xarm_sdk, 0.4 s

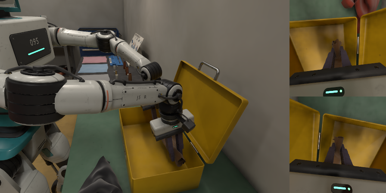R 646 -174 59, 20 5 -98, -94 -28 -21, 20. L 607 -5 56, 20 5 -98, 94 26 20, 20. Base. Camera 521 -600 511, 2 89 -46, 100 -1 3
right.set_servo_cartesian([646.4, -174.2, 59.2, -168.1, -0.6, -73.8])
right.set_gripper_position(133)
left.set_servo_cartesian([607.1, -4.8, 56.5, 168.3, 0.4, 105.6])
left.set_gripper_position(133)
base.move(0.0, 0.0, 0.0)

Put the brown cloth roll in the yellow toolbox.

right.set_servo_cartesian([650.8, -172.8, 40.2, -168.1, -0.6, -73.6])
right.set_gripper_position(80)
left.set_servo_cartesian([612.6, -3.2, 39.7, 168.2, 0.6, 106.1])
left.set_gripper_position(71)
